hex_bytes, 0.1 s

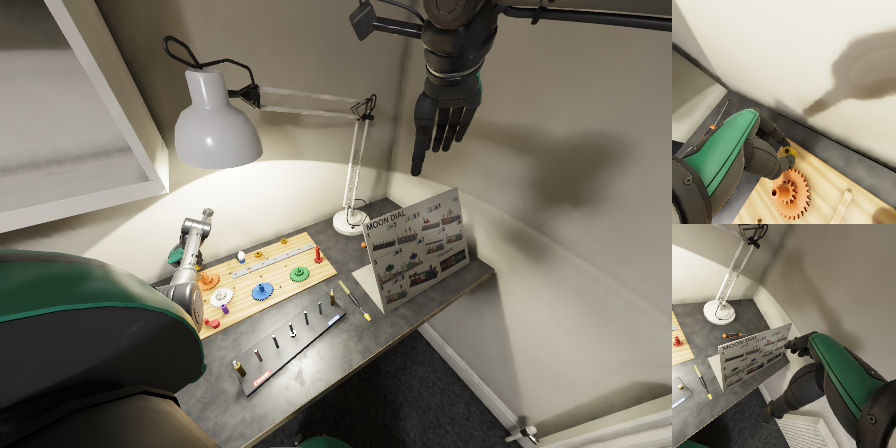R 147 147 369, 0 100 0, 47 0 88, 96, tips 15 -12 123, 21 106 124, 4 106 125, -13 107 122, -28 104 102. L -517 603 541, 1 99 10, 100 -1 -1, 3, tips 15 -32 124, 16 -56 125, 6 -44 67, -9 -40 58, -21 -40 53. Base. Camera 671, -1 62 78, 100 2 0

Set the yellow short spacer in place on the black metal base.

8008008008008008000008008008008008008008008008008008008008008008007D38A872F7EC8008C9FF78008008008008008008017FF7EF8008008007FF7FC7F2800800800
